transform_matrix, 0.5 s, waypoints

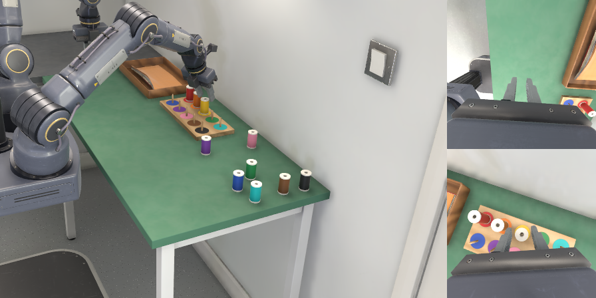R 658 72 861, 40 18 -90, 42 -91 0, 41. L 351 349 932, 0 0 -100, 100 0 0, 20. Base. Camera -162 -1472 1617, 44 76 -48, 88 -48 6
right matrix: 0.815 0.420 0.399 0.658 0.378 -0.908 0.184 0.072 0.439 0.001 -0.899 0.861; gripper: 0.041
left matrix: 0.001 1.000 0.001 0.351 1.000 -0.001 -0.003 0.349 -0.003 0.001 -1.000 0.932; gripper: 0.020
base: 0.000 0.000 0.000

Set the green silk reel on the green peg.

right matrix: 0.816 0.421 0.397 0.655 0.378 -0.907 0.185 0.072 0.438 0.000 -0.899 0.881
